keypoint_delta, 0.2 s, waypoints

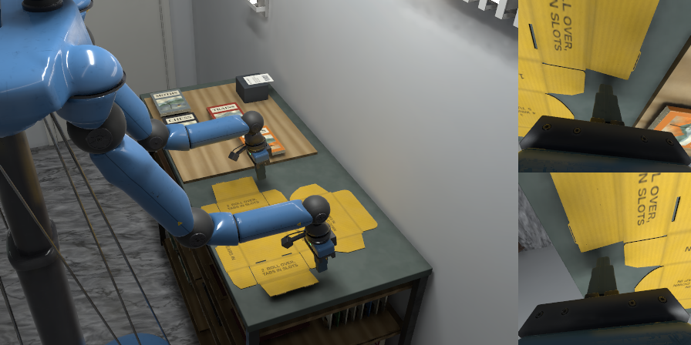R 185 1145 1117, 15 99 6, -37 0 93, 0. L 17 1145 1547, 14 99 6, -37 -1 93, 0. Base. Camera 1189, 0 59 81, 100 -1 0

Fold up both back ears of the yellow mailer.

R504521520503499502503499502 L516522488502499505505499497 B500500500
